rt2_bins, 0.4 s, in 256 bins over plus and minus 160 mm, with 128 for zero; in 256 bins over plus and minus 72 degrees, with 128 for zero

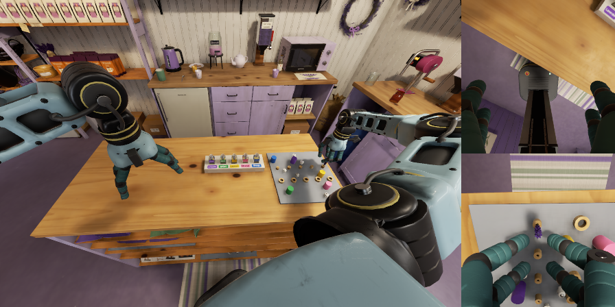R 274 -685 89, 0 0 -100, -86 51 0, 19, tips 19 -17 131, 19 18 131, -19 17 131, -19 -17 131. L 409 8 313, 0 0 -100, 0 -100 0, 112, tips 19 66 131, 19 -66 131, -19 -66 131, -19 66 131. Head -33 47. Camera 111 -38 636, 57 -37 -73, -54 -84 0

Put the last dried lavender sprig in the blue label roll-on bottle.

0 128 128 117 128 128 128 220 128 126 129 128 129 129 128 130 129 128 125 129 128 128 128 128 128 128 0 128 128 128 128 128 128 128 128 128 128 128 128 128 128
